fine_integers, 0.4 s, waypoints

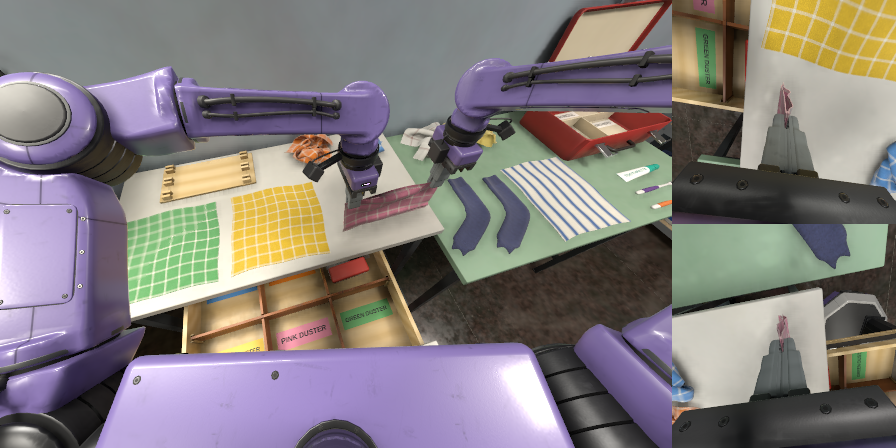R 484 -253 247, 0 0 -100, -97 -26 0, 3. L 429 -51 247, 0 0 -100, 97 26 0, 3. Base. Camera 119 -2 650, 53 -2 -85, -3 -100 0
48420,-25342,24663,-24894,19141,-60,305,42853,-5055,24660,-19163,-24892,42,290,0,0,0

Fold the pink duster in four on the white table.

50188,-24831,22637,-24900,19135,-62,248,44675,-4608,22632,-19161,-24876,50,175,12,1,-3
